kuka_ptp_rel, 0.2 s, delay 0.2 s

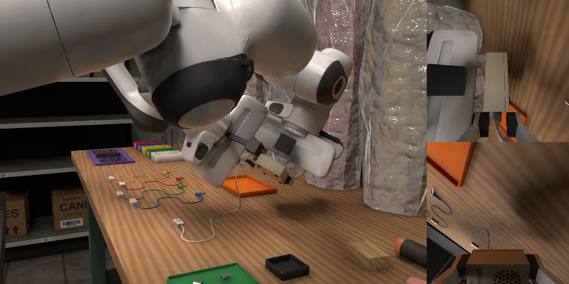R joints -10 75 62 52 -38 95 -1, 713 -91 869, -44 16 -88, 49 -78 -39, 60. L joints 36 37 3 98 -95 30 28, 655 -85 905, 80 -2 -60, -60 2 -80, 19. Camera 207 -784 1063, 45 88 -15, 89 -45 0

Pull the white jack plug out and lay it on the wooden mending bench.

R: PTP_REL {A1 -0.02, A2 -0.03, A3 0.01, A4 0.08, A5 0.00, A6 -0.03, A7 0.04}
R: GRIP(49.8)
L: PTP_REL {A1 -0.04, A2 -0.44, A3 -0.09, A4 0.55, A5 -0.24, A6 -0.11, A7 0.26}
L: GRIP(0.5)
